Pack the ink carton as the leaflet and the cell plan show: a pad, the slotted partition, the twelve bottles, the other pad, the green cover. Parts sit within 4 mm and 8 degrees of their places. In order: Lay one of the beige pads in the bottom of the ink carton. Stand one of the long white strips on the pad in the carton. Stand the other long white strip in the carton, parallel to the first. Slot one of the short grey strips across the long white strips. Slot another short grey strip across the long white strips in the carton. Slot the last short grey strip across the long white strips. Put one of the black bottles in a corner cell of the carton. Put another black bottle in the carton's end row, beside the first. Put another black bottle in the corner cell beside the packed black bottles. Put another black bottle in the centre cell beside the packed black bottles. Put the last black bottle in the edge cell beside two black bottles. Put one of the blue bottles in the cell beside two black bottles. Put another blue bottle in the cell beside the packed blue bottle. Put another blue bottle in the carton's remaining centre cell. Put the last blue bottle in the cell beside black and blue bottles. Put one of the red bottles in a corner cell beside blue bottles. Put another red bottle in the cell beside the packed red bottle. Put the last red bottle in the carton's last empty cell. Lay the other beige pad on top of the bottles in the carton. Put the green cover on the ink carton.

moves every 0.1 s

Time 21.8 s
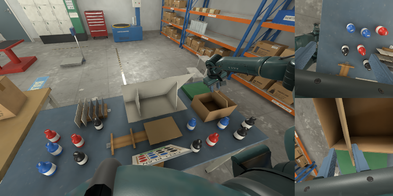C543 R608607385543590512414545475037e604535309 L395568274500600500470500595110e369527205 E483543

R495508498496500512513
R490511497496500513500
R488515496496500513511
R487519496496500514500
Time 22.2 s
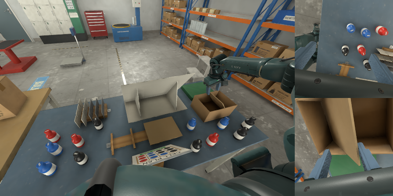C543 R605610384528596508408529473054e604538309 L395568274500600500470500595110e369527205 E483543

R486522496496500514506
R486524496496500513500
R486524495497501512505
R489522496498501510500
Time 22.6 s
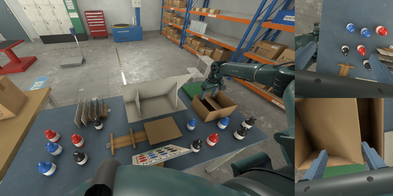C543 R598621382506600501404506472070e603543310 L395568274500600500470500595110e369527205 E483543

R491518497498500507500
R494513498
R496509499499500502500
R498505499
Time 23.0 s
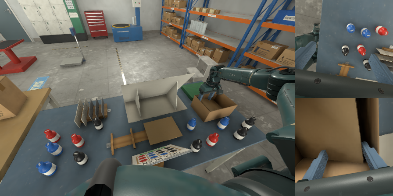C543 R595627381500600500404499472070e601546311 L395568274500600500470500595110e369527205 E483543

hold
hold
hold
hold
R500489500
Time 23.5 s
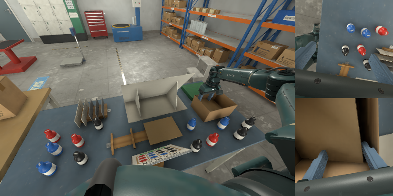C543 R595628381499600499404498472070e601547311 L395568274500600500470500595110e369527205 E483543

R500477500
R500467501
R500461501
R500452501
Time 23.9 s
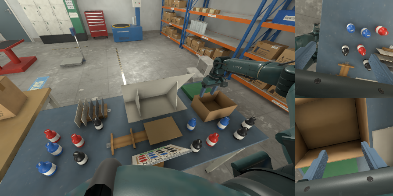C543 R595615381499600499404499472070e604541309 L395568274500600500470500595110e369527205 E483543

R500444500e506476494
R499438501
R499436501
R500438501
